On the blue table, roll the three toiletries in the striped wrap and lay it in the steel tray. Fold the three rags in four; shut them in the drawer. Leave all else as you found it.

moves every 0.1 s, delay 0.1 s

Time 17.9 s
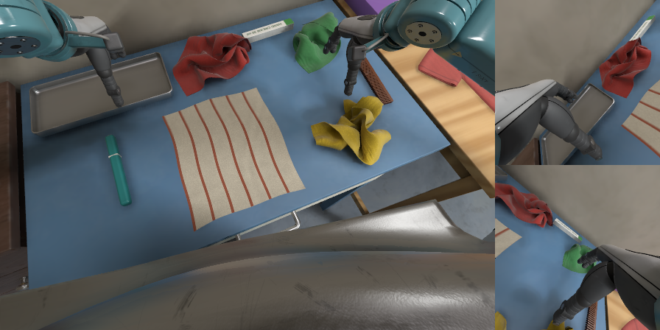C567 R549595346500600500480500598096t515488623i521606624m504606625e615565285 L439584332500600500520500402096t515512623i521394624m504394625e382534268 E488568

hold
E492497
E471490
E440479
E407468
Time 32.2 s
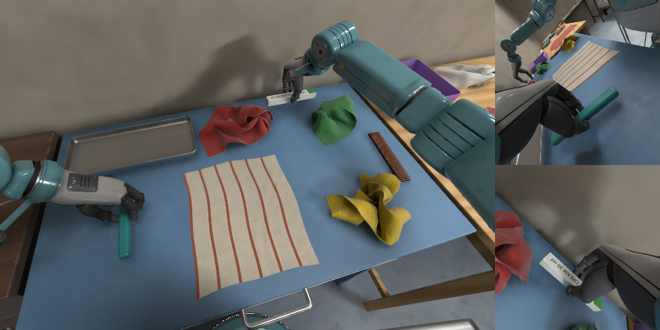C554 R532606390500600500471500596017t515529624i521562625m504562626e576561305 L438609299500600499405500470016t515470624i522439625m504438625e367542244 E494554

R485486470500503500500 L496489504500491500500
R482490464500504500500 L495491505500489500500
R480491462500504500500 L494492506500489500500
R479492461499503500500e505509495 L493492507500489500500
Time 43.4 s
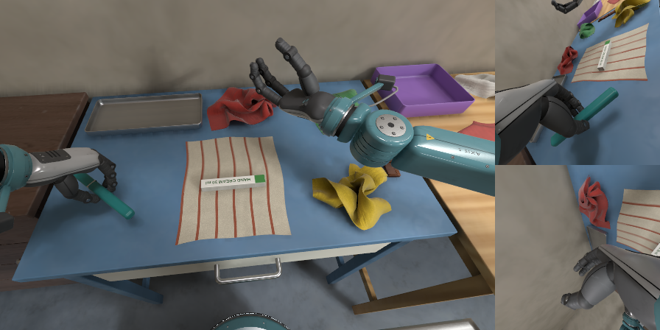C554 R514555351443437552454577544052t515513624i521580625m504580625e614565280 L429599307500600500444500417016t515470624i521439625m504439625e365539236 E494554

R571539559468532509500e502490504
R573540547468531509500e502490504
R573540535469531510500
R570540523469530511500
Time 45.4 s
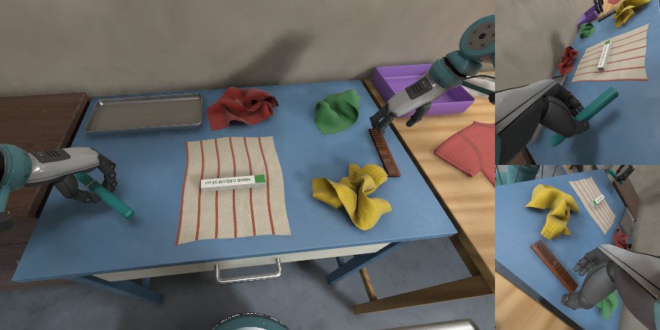C554 R593603354524596515403525495052t515513624i521580625m504580625e617549283 L429599307500600500444500417016t515470624i521439625m504439625e365539236 E494554

R496487492493503511500
R496488494494502510500
R497490495496502508500
R497492496497501506500
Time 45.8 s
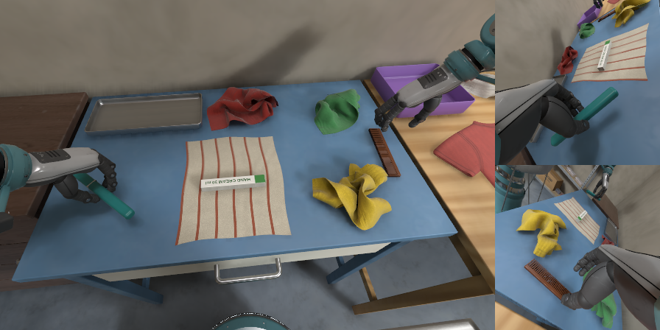C554 R590597350507600504400507498052t515513624i521580625m504580625e618548283 L429599307500600500444500417015t515470624i521439625m504439625e365539236 E494554

R499494497498501504500
R499497499
R500500499499500501500
hold
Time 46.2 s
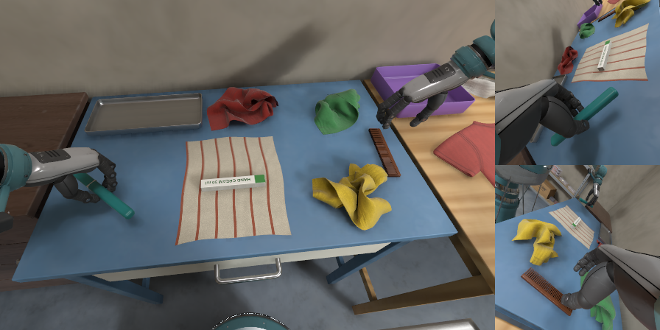C554 R589594349500600501400500499052t515513624i521580625m504580625e618548283 L429599307500600500444500417015t515470624i521439625m504439625e365539236 E494554

R500500500
hold
L502500500500499500500
R500503500 L510501501500496500500
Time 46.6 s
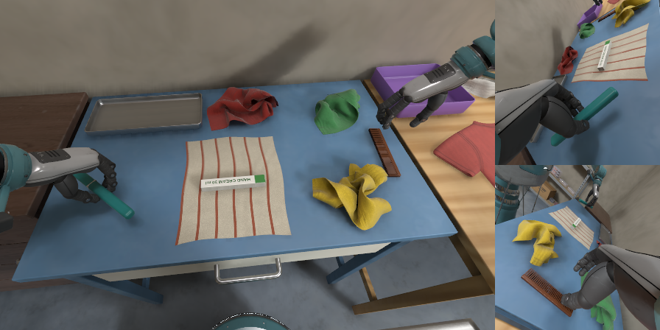C554 R589594349500600500400500499052t515513624i521580625m504580625e618548283 L429599307500600500444500417015t515470624i521439625m504439625e365539236 E494554

R501506500 L520502502500493500500
R502509499500501500500 L532503503500488500500
R502511499 L540504504500484500500
R502512498500501499500 L544504504501483500500
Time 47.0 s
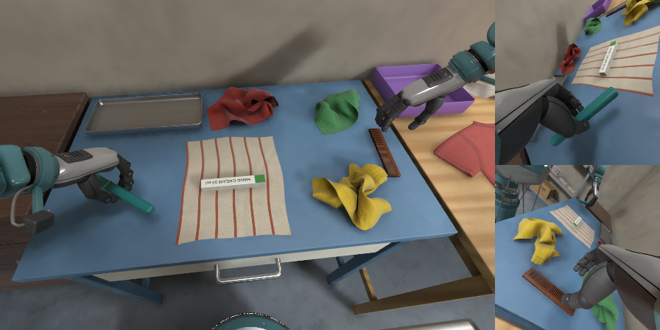C554 R590597348500600500400500500052t515513624i521580625m504580625e618549283 L439600308500600499455499411015t515470624i521439625m504439625e367541243 E494554

R501512499 L544504504501483500500
R501511499500501500500 L545505504500483500500e533516556
R501511499 L546506504500485500500e542516555
R501511499 L547507504500486500500e547518550
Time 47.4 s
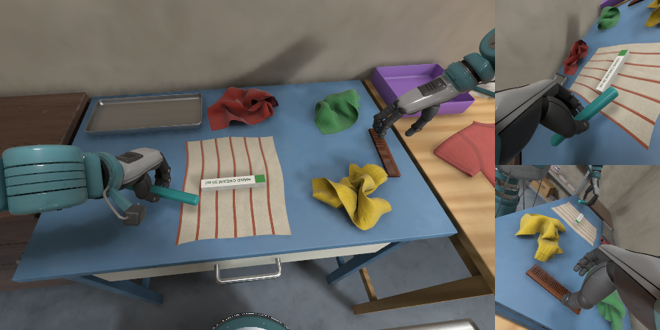C554 R590602348500600500400500501052t515513624i521580625m504580625e618550282 L458603310500600500478500402015t515470624i521439625m504439625e378548266 E494554

R500511499 L547508503500487499500e552519544
R500510499 L547508503500488500500e555518538
R500510500 L547508504500488500500e557517532
R500510500 L544509503500489500500e555516524
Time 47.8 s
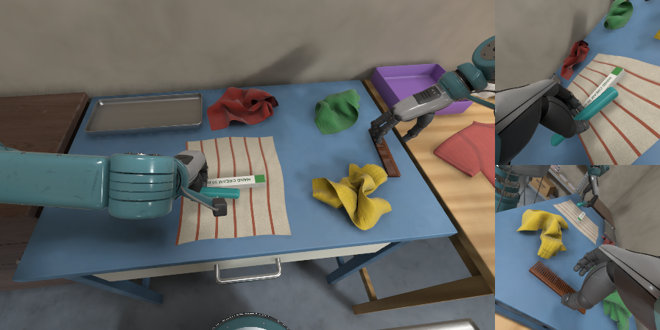C554 R590607348500600500400500501052t515513624i521580625m504580625e618552281 L478606311500600500497500400015t515470624i521439625m504439625e400556285 E494554

R500511499 L537510502501490500500e547514515
R500511499 L524511501501494500500
R500511499 L513512501
R499512500 L505513501
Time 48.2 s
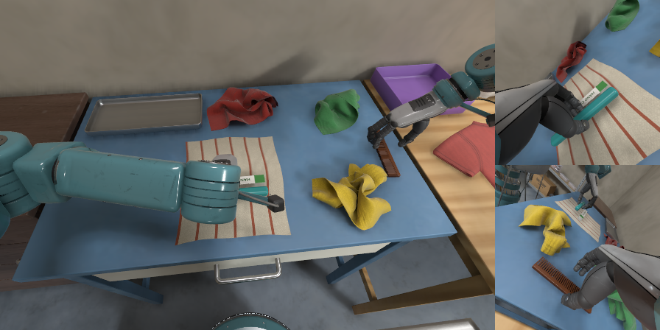C554 R590612348500600500400500501052t515513624i521580625m504580625e617554282 L491610312500600500509500400015t515470624i521439625m504439625e419562292 E494554

R500512501 L503513500
R500510500 L503510500
R500506500 L502507500
R500504500 L501507500
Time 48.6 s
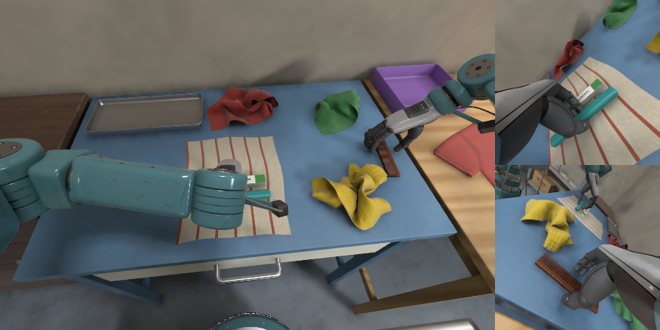C554 R590616348500600500400500501052t515513624i521580625m504580625e616556282 L492614313500600501509501400015t516470624i521439625m504439624e421565292 E494554

R500502501 Lm501501500
hold
hold
hold
hold
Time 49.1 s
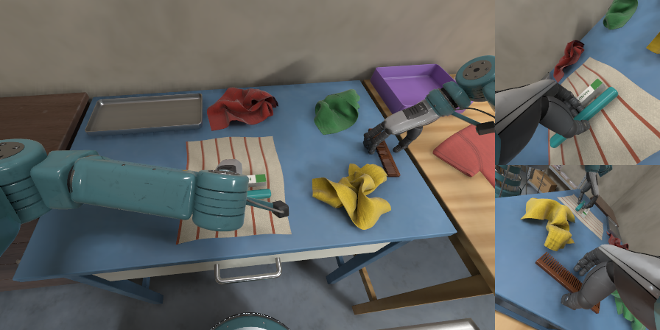C554 R590617348500600500400500501052t515513624i521580625m504580625e616556283 L492614313499600502509502400015t516470624i521440625m504440624e422565292 E494554

Li499506498m500500501
hold
hold
hold
hold
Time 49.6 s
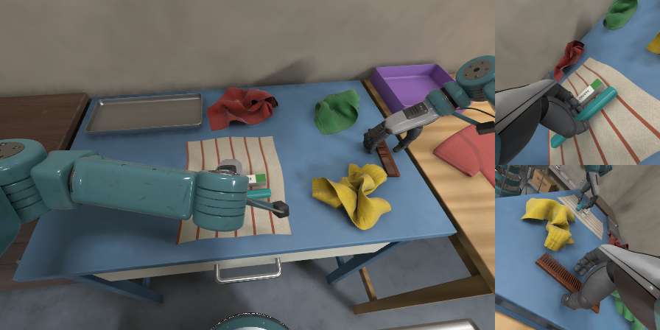C554 R590616348500600500400500501052t515513624i521580625m504580625e616556282 L493614313499600502509502400015t516470624i521440625m504440625e422565292 E494554

hold
hold
R500501501
hold
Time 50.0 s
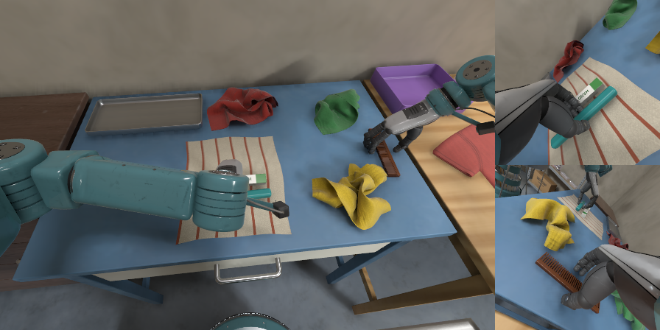C554 R590616348500600500400500501052t515513624i521580625m504580625e616556283 L493614313499600502509502400015t516470624i520440625m504440625e422565292 E494554

Rt500506500i500496500m500496500
R500500501t500507500i500495500m500495500 L499505498501501500500
Ri500495500m500495500 L499504497505501500500
Rt500505500i500495500m500495500 L500504496508501500500
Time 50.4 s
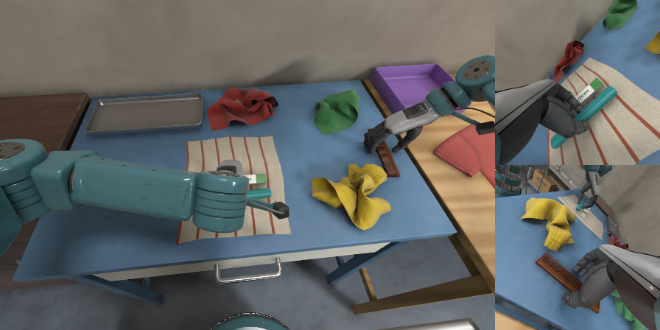C554 R590617348500600500400500501044t515518624i521577626m504577625e616556283 L493614313499600504509504400015t516470624i520440625m504440625e422565292 E494554

Rt500504500i500495500m500495500 L500503496511500500500
Rt500504500i500495500m500495500 L500503496513500501500e507503501
Rt500504500i500494500m500495500 L500503496514500501500
Rt500504500i500494500m500495500 L500502497514500501500m500503499
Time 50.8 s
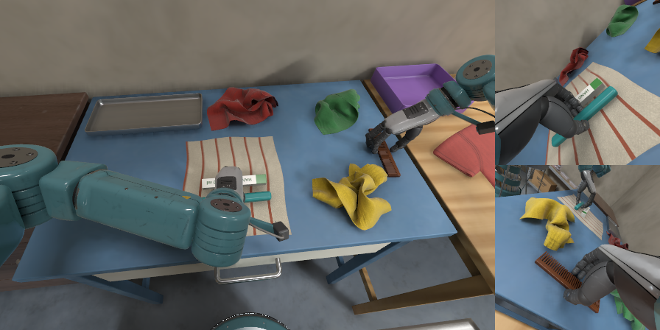C554 R590616348500600500400500501033t515523625i521571626m504571625e616556282 L493615312499598520509520402016t515470624i520439625m504439625e424567291 E494554

Rt500505500i500494500m500495500 L500504497512500501500
Rt500500499i500499500m500494500 L500505499510500502500
Rt500504499i500497499m500499499 L500505500507500502500
Rt501509498i500495498m500499499
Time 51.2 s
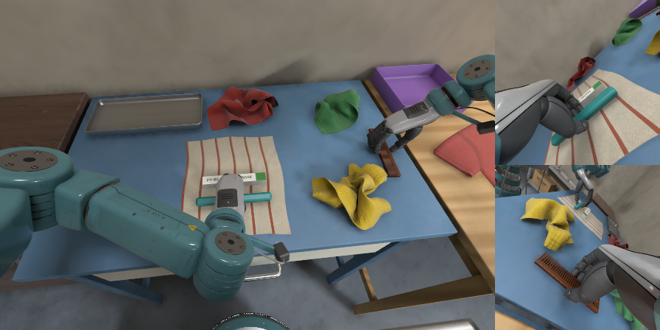C554 R590616348500600500400500501027t515524625i521566626m504566626e616556283 L493615311498593537508537408015t515469624i521439625m504438626e427569291 E494554

Rt501512498i500494499 L499505501501500500500
Ri500494499m501498499
Rm501497499
Ri500493498
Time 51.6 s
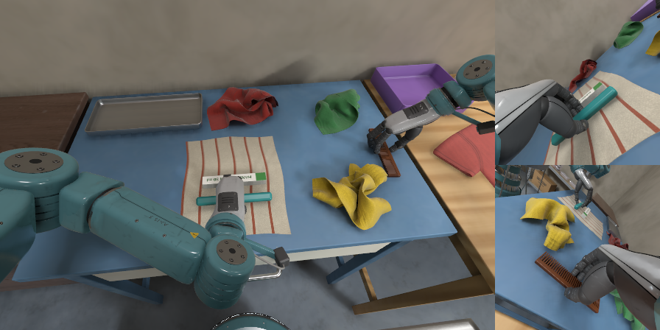C554 R590616348500600500400500501026t515526624i521566626m504567625e616556282 L493615311498592540508540409015t515468624i521438625m504438626e428569291 E494554

hold
hold
R500498500 L499502502t501493498i500506498m500503498
R500495500 L499498502499500501500t501500500i500499499m500497499
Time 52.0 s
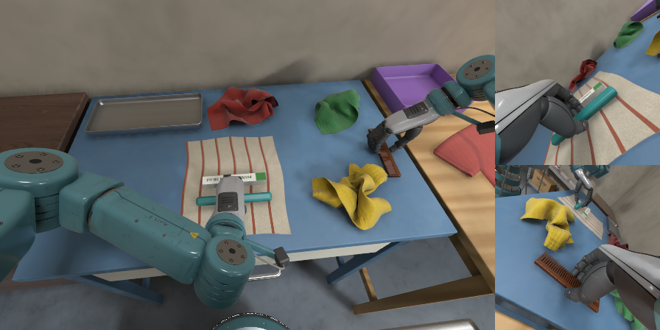C554 R590616348500600500400500501026t515526625i521566626m505567625e616556282 L493615311498592540508540409015t515468623i521438625m504438626e428569291 E494554

R500491500e503493499 L499497503t500511501i501489500m500489500
R500489500 L499496502499500500500t500516501i500483500m500488500
R500487500 L500497502t500515500m500487500
R499487500 L500499502499500500500t500510500i500492500
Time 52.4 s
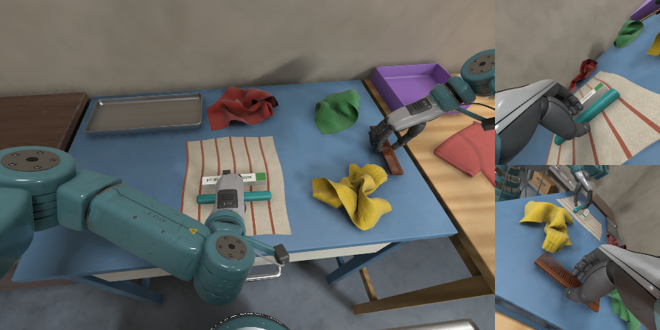C554 R590613348500600500400500501026t515526625i522566626m505567625e617554282 L493614311497592539507539408033t515477624i521428625m504429625e427568291 E494554

R499487500 L500499503t500507500
R499487500 L499499502499500500500t500506500e499495502
R499487500 L499499502498500500500t500505500
R498487500 L500499502
